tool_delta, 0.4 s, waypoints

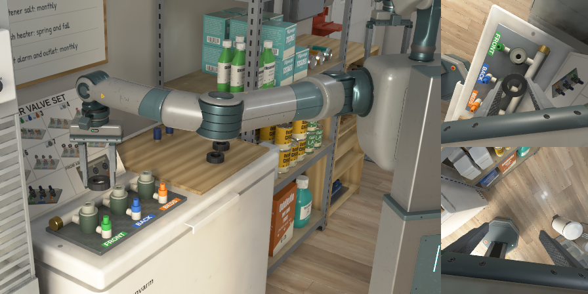R 600 530 2076, 0 100 0, 97 0 23, 128. L -293 719 1418, 0 100 0, -100 0 -2, 59. Base. Camera 1691, 1 40 92, 100 -4 0

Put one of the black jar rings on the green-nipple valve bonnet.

R500500500 L562519500499501477496 B500500500
